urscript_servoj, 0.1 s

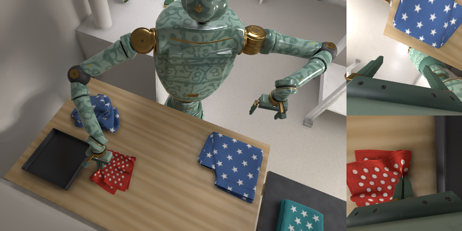R joints 50 69 -71 89 77 -65 66, 462 -479 18, 24 -12 -96, -34 -94 4, 2. L joints 100 79 -95 138 124 -108 78, 319 311 227, -1 0 -100, -27 -96 0, 108. Torso joints 360. Base. Camera 805 -198 1090, -50 8 -86, 7 100 5
servoj([0.8694, 1.1991, -1.2433, 1.5619, 1.3434, -1.1409, 1.1564]) # right
rq_move(249) # right
servoj([1.7380, 1.3771, -1.6567, 2.4043, 2.1668, -1.8780, 1.3578]) # left
rq_move(5) # left
set_torso([0.360])
set_base([0.000, 0.000, 0.0000])

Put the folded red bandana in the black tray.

servoj([0.8700, 1.2155, -1.2328, 1.5394, 1.3501, -1.1120, 1.0926]) # right
rq_move(250) # right
set_base([0.000, 0.000, 0.0002])
